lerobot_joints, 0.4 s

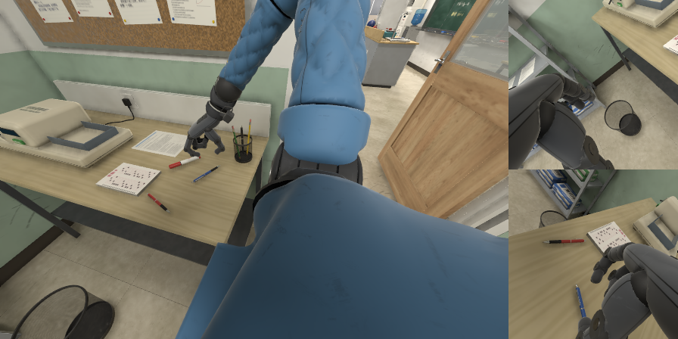R joints 7 142 -41 122 16 19 95, 383 -471 144, -7 -1 -100, 94 35 -7, 30, tips 17 13 112, 26 74 110, 6 44 75, -13 40 67. L joints 119 8 -83 100 -106 97 -91, 496 -47 283, 0 0 -100, -100 0 0, 96, tips 17 13 122, 29 -106 123, 6 -107 125, -18 -107 121. Torso joints 282. Camera 109 -82 489, 20 -71 -68, -96 -28 0
{"right_j1.pos": 6.7, "right_j2.pos": 142.0, "right_j3.pos": -40.9, "right_j4.pos": 122.3, "right_j5.pos": 15.8, "right_j6.pos": 18.9, "right_j7.pos": 94.5, "right_grip.pos": 31, "right_thumb_x.pos": 17.2, "right_thumb_y.pos": 12.8, "right_thumb_z.pos": 112.2, "right_index_x.pos": 26.5, "right_index_y.pos": 74.3, "right_index_z.pos": 109.5, "right_middle_x.pos": 5.6, "right_middle_y.pos": 44.0, "right_middle_z.pos": 75.4, "right_ring_x.pos": -13.1, "right_ring_y.pos": 40.4, "right_ring_z.pos": 67.1, "left_j1.pos": 118.6, "left_j2.pos": 8.2, "left_j3.pos": -83.3, "left_j4.pos": 99.6, "left_j5.pos": -106.1, "left_j6.pos": 96.7, "left_j7.pos": -90.7, "left_grip.pos": 100, "left_thumb_x.pos": 16.8, "left_thumb_y.pos": 12.6, "left_thumb_z.pos": 122.0, "left_index_x.pos": 29.1, "left_index_y.pos": -106.0, "left_index_z.pos": 123.5, "left_middle_x.pos": 5.6, "left_middle_y.pos": -106.9, "left_middle_z.pos": 124.6, "left_ring_x.pos": -18.0, "left_ring_y.pos": -107.0, "left_ring_z.pos": 121.0, "t1.pos": 282.0}

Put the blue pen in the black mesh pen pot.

{"right_j1.pos": -2.0, "right_j2.pos": 139.0, "right_j3.pos": -34.0, "right_j4.pos": 113.1, "right_j5.pos": 9.5, "right_j6.pos": 31.1, "right_j7.pos": 89.4, "right_grip.pos": 16, "right_thumb_x.pos": 17.2, "right_thumb_y.pos": 22.3, "right_thumb_z.pos": 108.0, "right_index_x.pos": 26.1, "right_index_y.pos": 66.9, "right_index_z.pos": 109.4, "right_middle_x.pos": 5.6, "right_middle_y.pos": 43.7, "right_middle_z.pos": 75.6, "right_ring_x.pos": -13.0, "right_ring_y.pos": 40.4, "right_ring_z.pos": 66.9, "left_j1.pos": 118.6, "left_j2.pos": 8.3, "left_j3.pos": -83.3, "left_j4.pos": 99.6, "left_j5.pos": -106.1, "left_j6.pos": 96.7, "left_j7.pos": -90.7, "left_grip.pos": 100, "left_thumb_x.pos": 16.8, "left_thumb_y.pos": 12.6, "left_thumb_z.pos": 122.0, "left_index_x.pos": 29.1, "left_index_y.pos": -106.0, "left_index_z.pos": 123.5, "left_middle_x.pos": 5.6, "left_middle_y.pos": -106.9, "left_middle_z.pos": 124.6, "left_ring_x.pos": -18.0, "left_ring_y.pos": -107.0, "left_ring_z.pos": 121.0, "t1.pos": 281.9}
